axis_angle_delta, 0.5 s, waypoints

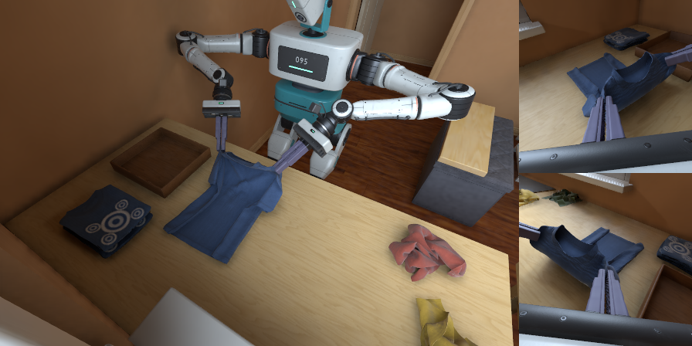R 553 -83 111, 71 46 -53, 54 -84 -1, 4. L 538 130 111, 74 -41 -53, -47 -88 1, 4. Base. Camera 1072 401 690, -59 -38 -71, -54 84 0

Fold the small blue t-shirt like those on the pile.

right position: -2.2 0.0 -2.4; rotation: 0.48 -0.85 0.20 7.0; gripper: 0.0
left position: -2.3 -0.2 -2.3; rotation: -0.46 -0.87 -0.20 7.4; gripper: 0.5
base: 0.0 0.0 0.0
